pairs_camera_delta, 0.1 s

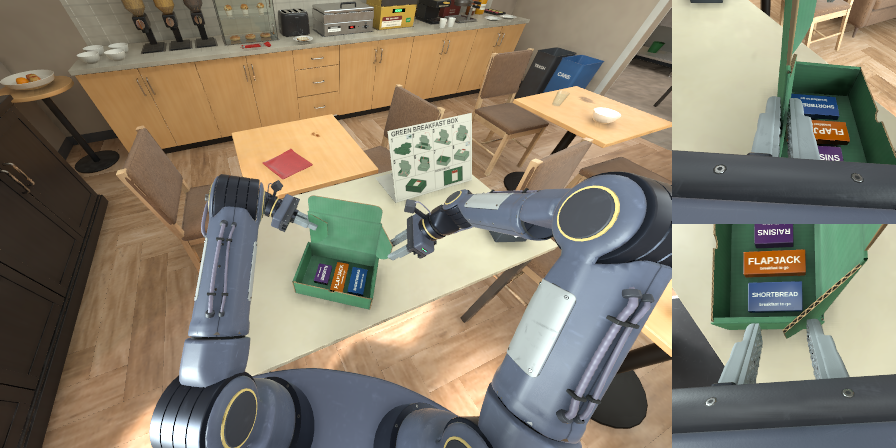R 164 72 725, -56 47 68, 17 -74 65, 38. L -69 2 806, 91 40 10, -24 72 -65, 6. Base. Camera 780, 0 -66 -75

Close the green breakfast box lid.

R: position x=-24 y=+8 z=-3 rotation rx=+4.0 ry=-0.2 rz=-0.6 grip=-1 | L: position x=+1 y=+5 z=-4 rotation rx=+4.5 ry=+0.0 rz=-1.3 grip=-6 | base forward=+0 left=+0 turn_left=+0.0
